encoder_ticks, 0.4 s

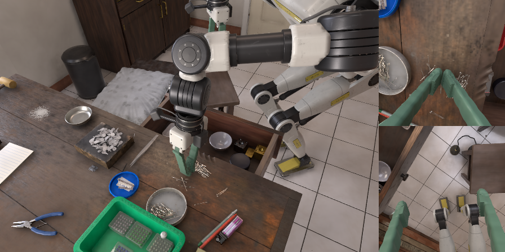R joints 169 -4 -93 93 -83 35 -172, 509 51 267, 0 0 -100, 0 -100 0, 124. L joints 164 39 -126 78 -77 18 74, 728 457 163, 11 9 -99, -77 -63 -14, 1. Torso joints 147. Camera 798 868 762, -14 -68 -72, -97 25 -5
3972,2003,993,3103,1109,2449,93,124,3913,2494,609,2933,1173,2255,2886,1,147

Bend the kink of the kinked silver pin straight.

3971,2003,993,3103,1110,2448,94,124,3903,2400,632,2917,1172,2287,2952,0,148
